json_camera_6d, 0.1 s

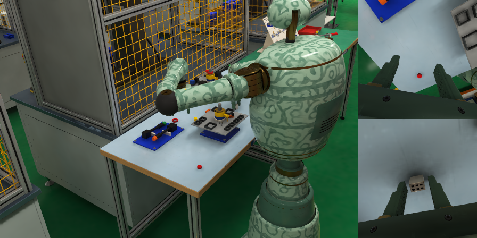R 324 -80 2084, 6 87 48, 66 -40 64, 38. L 7 -34 1667, 6 87 49, 99 -13 11, 62. Base. Camera 990, -7 -87 -49
{"right": {"position": [0.324, -0.080, 2.084], "rotation": [-0.749, -0.279, 0.601, 0.660, -0.401, 0.635], "gripper": 0.038}, "left": {"position": [0.007, -0.034, 1.667], "rotation": [-0.161, -0.471, 0.867, 0.985, -0.131, 0.112], "gripper": 0.062}, "base": [0.000, 0.000, 0.000]}

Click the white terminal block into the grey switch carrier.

{"right": {"position": [0.324, -0.080, 2.084], "rotation": [-0.743, -0.282, 0.607, 0.666, -0.399, 0.630], "gripper": 0.000}, "left": {"position": [0.007, -0.034, 1.667], "rotation": [-0.161, -0.471, 0.867, 0.985, -0.131, 0.112], "gripper": 0.061}, "base": [0.000, 0.000, 0.000]}
